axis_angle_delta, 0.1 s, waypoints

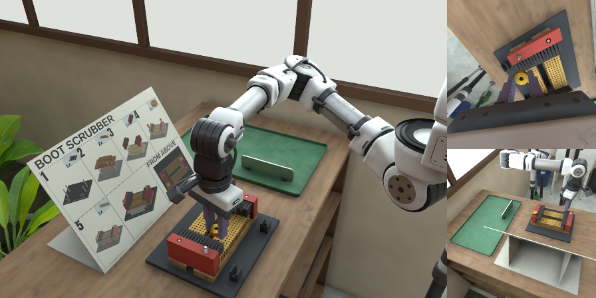R 562 258 132, -1 0 -100, 99 -16 -1, 26. Base. Camera 203 733 729, 48 -68 -55, -82 -57 -2

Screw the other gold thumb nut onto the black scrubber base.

position: 0.3 1.3 -0.3; rotation: 0.43 0.13 -0.90 0.1; gripper: 0.0
base: 0.0 0.0 0.0
